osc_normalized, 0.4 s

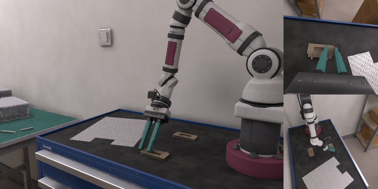R 115 -309 19, 61 0 -80, 0 -100 0, 20. Camera 713 87 331, -81 -56 -19, -57 83 -1

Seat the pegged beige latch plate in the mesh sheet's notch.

[0.009, -0.061, 0.195, 0.051, 0.110, -0.362, 0.75]
